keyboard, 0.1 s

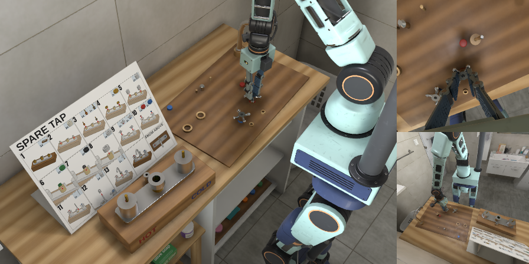R 174 1072 1084, -1 100 0, 78 0 62, 22. Base. Camera 1126, -1 76 65, 100 1 0

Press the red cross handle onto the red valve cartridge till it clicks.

> x11
